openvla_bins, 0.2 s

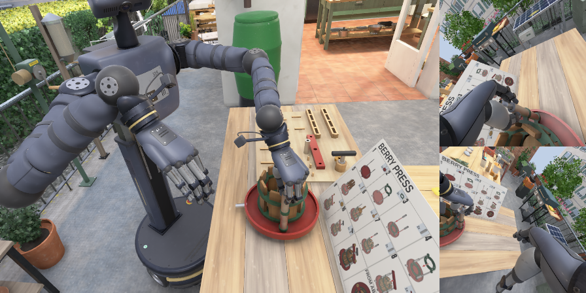R -69 70 521, 10 80 59, 81 28 -51, 96, tips 15 -12 123, 21 106 124, 4 106 125, -13 107 122, -28 104 102. L 185 137 705, 12 81 58, -40 -50 77, 15, tips 15 -32 124, 24 -63 125, 6 -61 125, -10 -43 56, -22 -42 51. Base. Camera 745, -10 -80 -59

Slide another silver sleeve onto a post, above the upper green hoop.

128 128 128 128 128 128 255 128 128 128 128 128 128 128 128 128 128 128 128 128 128 128 128 128 128 128 128 128 50 128 131 128 128 125 128 128 125 128 128 128 128 128 128 128 128 128 128
